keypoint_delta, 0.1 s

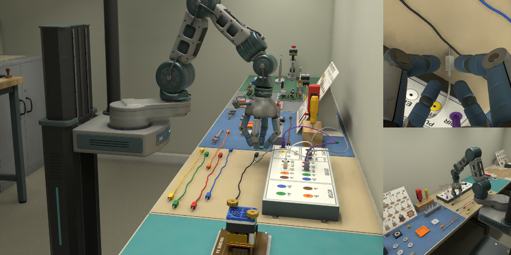R 229 450 1576, -4 100 -2, 40 4 92, 32, tips 0 -25 157, 26 0 157, 0 26 157, -25 0 158. Base. Camera 525, 0 24 97, 100 -1 0

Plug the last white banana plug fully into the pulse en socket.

R497502502499499495500499504t500500500i501500500m500501500r500500501 B500500500
